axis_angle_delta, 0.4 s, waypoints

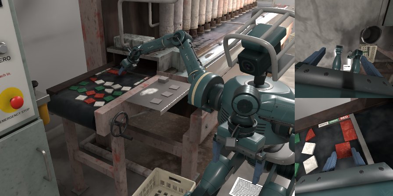R -5 -875 839, 10 -64 -76, -99 -16 0, 47. L 395 132 930, 0 0 -100, 0 -100 0, 110. Base. Camera 955 395 1433, -61 -66 -44, -73 68 -2

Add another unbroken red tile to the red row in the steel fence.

right position: -2.0 0.1 0.0; rotation: -0.01 -0.01 1.00 3.5; gripper: 4.2
left position: 0.0 0.0 0.0
